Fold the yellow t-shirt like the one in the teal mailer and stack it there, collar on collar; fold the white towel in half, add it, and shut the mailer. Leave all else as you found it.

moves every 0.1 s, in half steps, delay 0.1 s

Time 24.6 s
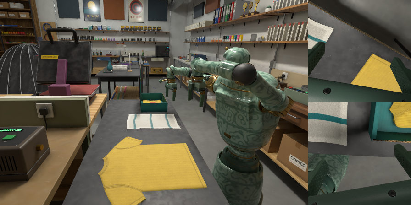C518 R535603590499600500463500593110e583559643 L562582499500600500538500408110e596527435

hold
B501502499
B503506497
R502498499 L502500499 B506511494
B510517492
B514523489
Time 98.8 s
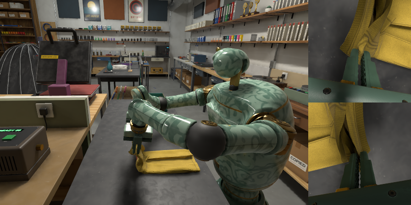C518 R481609441492597477401490493005e513589512 L484609412488597521599511508007e533553344

R528478501498498504500 L530478500501500504500
R528480501499498506500 L528482501501500504500
R526480501 L526482501500500503500
R517488502 L517488500
hold
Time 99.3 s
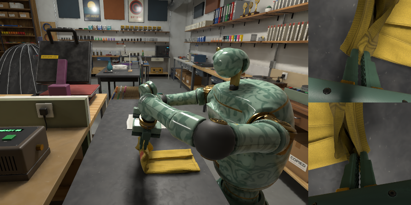C518 R488604442489596476401487492005e513586515 L491604413485597521599514508006e536549340

hold
hold
hold
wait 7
B497500500
B486500500
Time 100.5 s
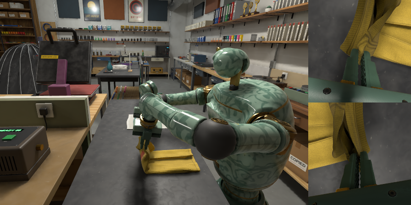C518 R488604442489597476401487492005e513585515 L491604412485597521599514508006e537549339

B470501500
B455501500
L510492500500500503500 B447502500
L503498500 B446502500
B453501501
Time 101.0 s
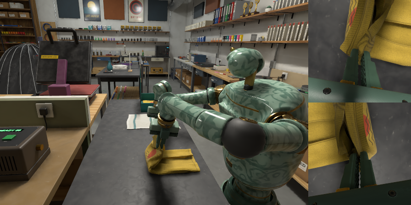C518 R508603443489596476401487492005e529585517 L511604414484597521599514508007e553549341

B467500501
B483500500
hold
hold
hold
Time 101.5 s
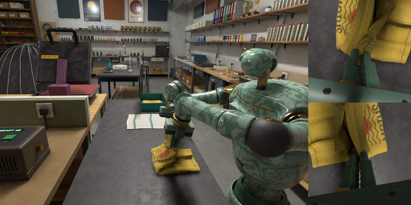C518 R519604444489597476401487492005e544585518 L522604415484597521599514508006e568549342

hold
hold
hold
hold
hold
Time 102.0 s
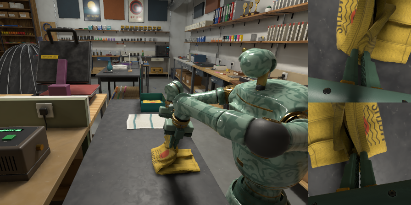C518 R519604444489597476401487492005e543585518 L522604415485597521599514508006e568549342

R503508500498500507500 L503510500500500507500
R506520501498500514500 L504520499500500513500
R508530501496500518500 L509528498499500518500
R510530500497500520500 L510528497497500520500
R513532500497500522500 L512532499499502521500
